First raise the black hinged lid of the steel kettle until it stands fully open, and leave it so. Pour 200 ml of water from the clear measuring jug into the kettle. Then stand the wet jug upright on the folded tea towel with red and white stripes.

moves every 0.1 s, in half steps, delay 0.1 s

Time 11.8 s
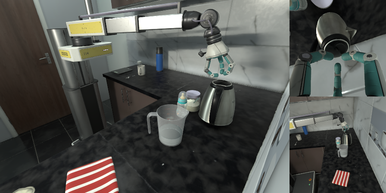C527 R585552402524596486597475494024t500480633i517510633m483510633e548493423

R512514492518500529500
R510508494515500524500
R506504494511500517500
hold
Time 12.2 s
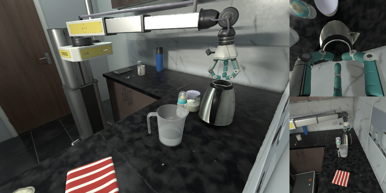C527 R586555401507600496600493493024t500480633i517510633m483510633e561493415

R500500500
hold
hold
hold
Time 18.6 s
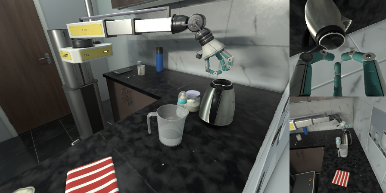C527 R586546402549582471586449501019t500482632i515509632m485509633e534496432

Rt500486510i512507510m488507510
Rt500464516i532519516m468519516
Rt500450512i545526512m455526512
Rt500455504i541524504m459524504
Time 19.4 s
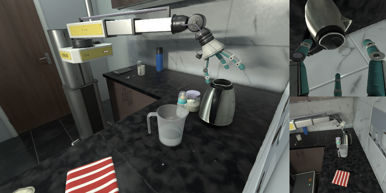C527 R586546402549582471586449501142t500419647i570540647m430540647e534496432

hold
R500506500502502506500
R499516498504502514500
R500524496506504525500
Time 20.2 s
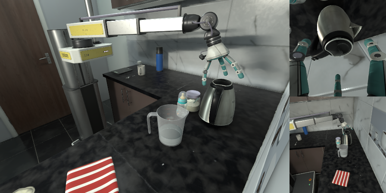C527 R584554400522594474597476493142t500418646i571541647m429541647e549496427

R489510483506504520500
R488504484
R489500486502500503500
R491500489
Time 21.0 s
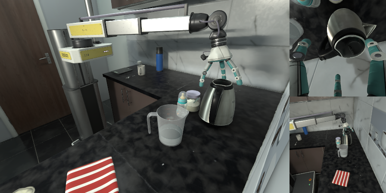C527 R580555395513597477598485491142t500418646i572542646m429541647e551496421

R496496498496500493500
R494494499494500490500
R494492499492500488500i497499502
R494490499491500487500i496498502
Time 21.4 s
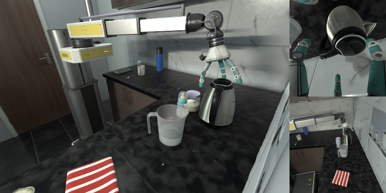C527 R580554394519594473597478492142t500418646i574543645m429541647e546496423

R493488497490500485500
R493488497490500485500i495497502
R492486495490500485500
R491484494490500485500i494496503
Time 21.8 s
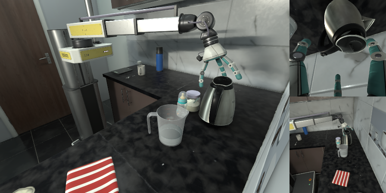C527 R579552394528590468595468494142t500418646i573543645m429541647e541496425

R490484492491500487500
R489484490491500487500i493495503
R491482489491500487500
R487482487491500487500i492494504
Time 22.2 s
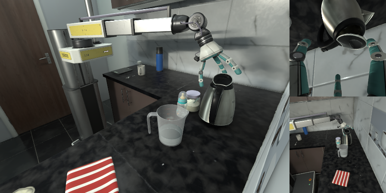C527 R577548392539584462590456496142t500418646i573543645m429541647e532496428

R486482485491500487500
R485482481492502488500i493494504
R485484481494502490500i493493503
R484490479494500494500
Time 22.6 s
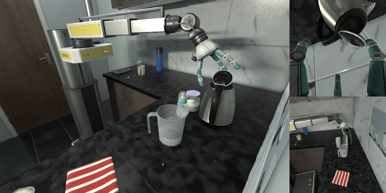C527 R574544389547577457585448498142t500418646i571542647m429541647e525496428

R485494476496500498500i494493503
R484498475
R485500476498500501500i496493503
R489500483i502501499
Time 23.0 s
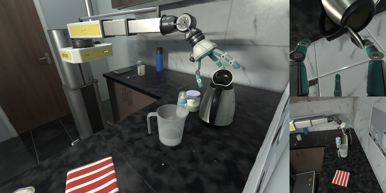C527 R571543384548576456584446499142t500418646i566536649m429541647e521496425

R491500487i505504498
R491500487i505505497
R494500490
R494498494
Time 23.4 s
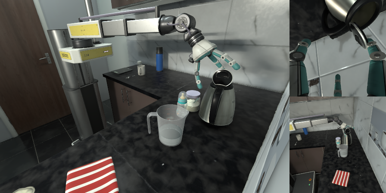C527 R569543382548576456584447500142t500418646i573541646m429541647e520496423

hold
Ri497500501
R500500500i496500502
R500498500i495499502
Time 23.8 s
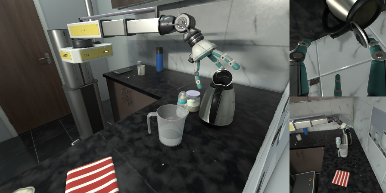C527 R569543381548576456585447500142t500418646i574542645m429541647e520496423

R502494506500500496500
R506488513497500492500i495499502
R507480515494500487500i495499502
R503472512492500484500i499500501
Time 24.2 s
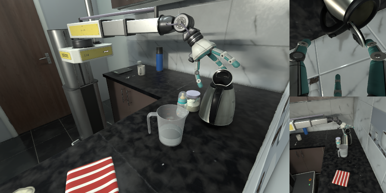C527 R570540383552572454581442501142t500418646i569541647m429541647e518496425

R497468502490500480500i501500500
R491470496491500482500i502500499
R479486508496494490500
R468504525501488502500
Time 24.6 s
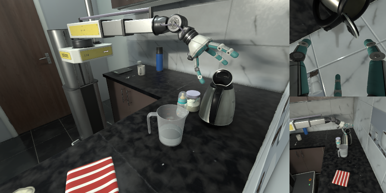C527 R569535384560563450574433505142t500418646i570541647m429541647e513496428

R453522530506482513500
R442534525511478521500
R443542508513480527500
R446542489512482530500
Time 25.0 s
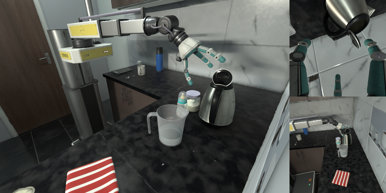C527 R557542389557574464582444513142t500418646i571541646m429541647e502496426

R450542477512482533500
R450540470512484533500
R450536466513486532500
R447532462514486534500
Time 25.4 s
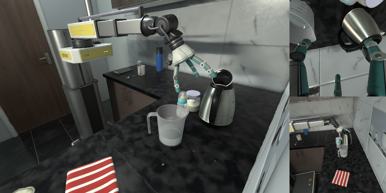C527 R547549385543587476590460519142t500418646i571541646m429541647e502496418

R446528461513486535500
R446524461512486533500
R445520462513486532500
R443516463513488532500
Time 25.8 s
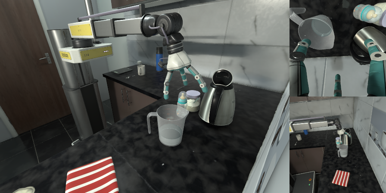C527 R533556376520597490595484527142t500418646i571541646m429541647e503496399

R449510468513488527500
R459506476511490524500
R468504483506492517500
R479502490505494511500
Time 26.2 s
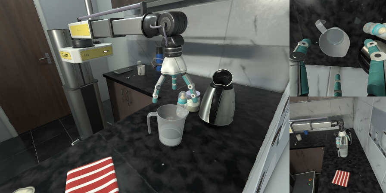C527 R524557371504600498594497533142t500418646i571541646m429541647e504496390

R490500495504498507500
hold
hold
hold
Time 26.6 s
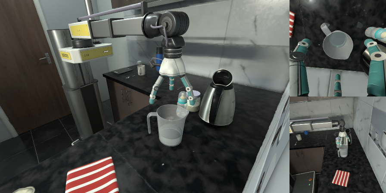C527 R521558370500600500594500535142t500418646i571541646m429541647e504496387

R500502500
R500514500e498514501
R500530500e498530501
R500546500e498540501
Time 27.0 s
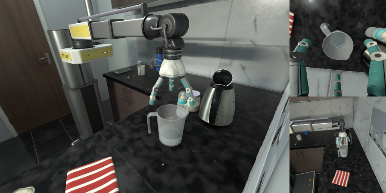C527 R521561370500600500594500535142t500418646i571541646m429541647e504499387

R500556500e498544501
R500558500e498544501
R500556500e500544500
R500558500e500544500
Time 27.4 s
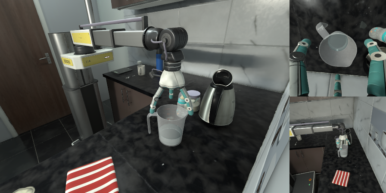C527 R521571370500600500594500535142t500418646i571541646m429541647e504509387

R500556500e498544501
R500554500e498544501
R500546500e499544503
R500530500e499530503
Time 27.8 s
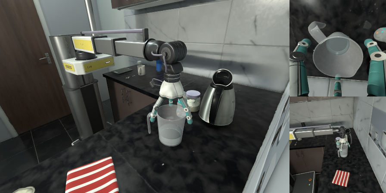C527 R521581370500600500594500535142t500418646i571541646m429541647e504519387

hold
hold
Rt500502500i498499500m501499500
R500500500t500506500i495497500m504497500
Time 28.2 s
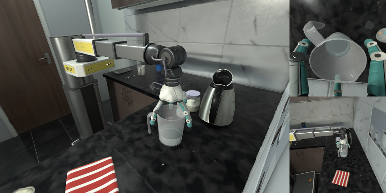C527 R521582370500600500594500535142t500418646i570541646m430541647e504521387

Rt500509500i493496500m507496500
Rt500510500i492495500m508495500
Rt500510500i491495500m509495500
Rt500508500i491495500m509495500
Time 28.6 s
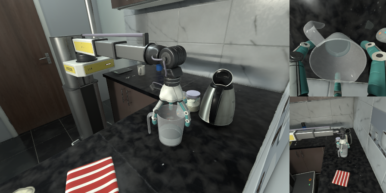C527 R521582370500600500594500535123t500431647i560535647m439535647e504521387

Rt500506500i491495500m509495500
Rt500505500i491495500m509495500
Rt500506500i501500500m499501500
Rt500499501i494497501m506497501
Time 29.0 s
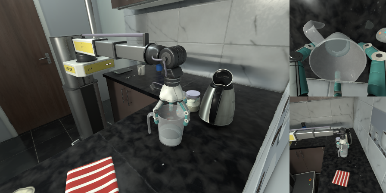C527 R522582370500600500594500535112t500436647i555532646m444532647e504521387

Rt500509501i480489500m520489500
Rt500519501i467481497m533481497
Rt500524500i465480495m536480496
hold
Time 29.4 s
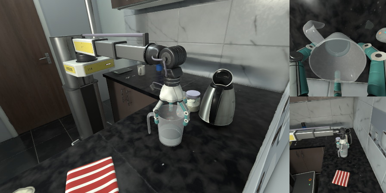C527 R521582370500600500594500535109t500437647i554531647m445531647e504521387

hold
Ri465480495
R500490500e501492502
R500474500e501476502
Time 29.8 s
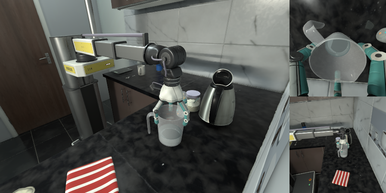C527 R521582370500600500594500535109t500437647i554531647m446531647e504520387

R500458500e501462502
R498448501e501456502
R500448500e499456503
R500456500e501460502
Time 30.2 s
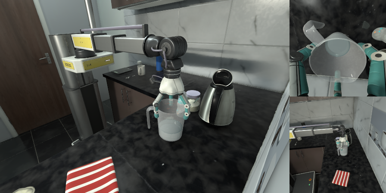C527 R521572370500600500594500535109t500437647i554531647m446531647e504511387

R500472500
hold
hold
R498502501
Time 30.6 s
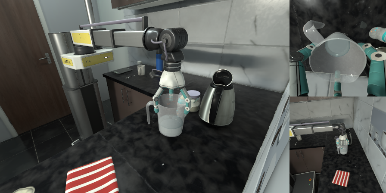C527 R521569370500600500594500535109t500437647i554531647m446531647e504507387

hold
hold
R498500508501502502500
R493500519504504502500
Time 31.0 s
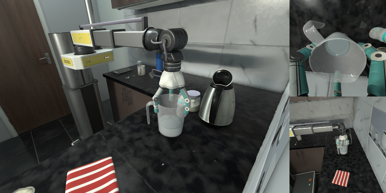C527 R521569370500600501594500534109t500437647i554531647m446531647e504507388

R488500534508510502500
R485498547512516504500
R482496561514520507500
R481494574518524510500
